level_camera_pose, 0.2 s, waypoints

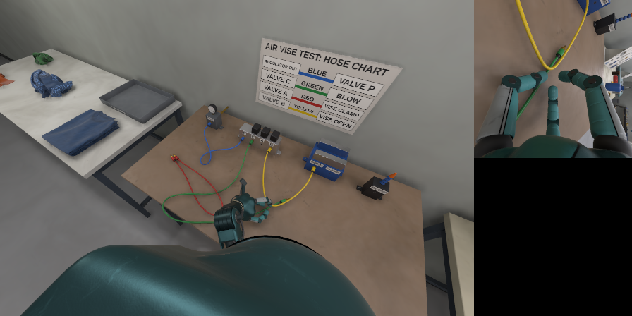R 116 671 258, 79 58 22, 53 -44 -73, 22, tips 0 -19 152, 17 10 152, -17 10 152. Base. Camera 711, 0 80 60, 100 0 0
R529668314579558522553456427022t500500500i500500500m500500500 B500500500

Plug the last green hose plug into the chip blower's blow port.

R529672314578558522552459425018t500501500i499500500m502499500
